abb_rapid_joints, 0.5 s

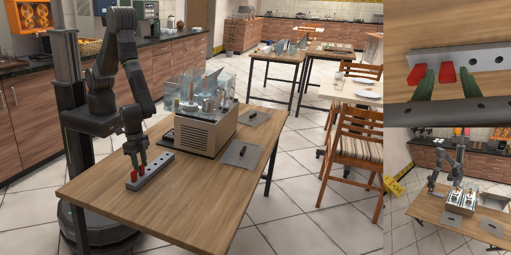R joints 28 52 91 9 28 -33, 490 -281 74, 17 -1 -99, 4 100 0, 42. Torso joints 455. Base. Camera 1081 -1108 714, -37 83 -42, 90 42 4
MoveAbsJ [27.8,52.0,91.3,8.8,27.9,-33.0], vmax, fine, tool0;
g_MoveTo 41.7;
Set_torso [454.6];
Set_base [0.0,0.0,0.0];

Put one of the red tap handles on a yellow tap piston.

MoveAbsJ [27.7,52.1,91.2,8.8,28.0,-33.0], vmax, fine, tool0;
g_MoveTo 1.6;
Set_base [0.0,0.2,0.0];
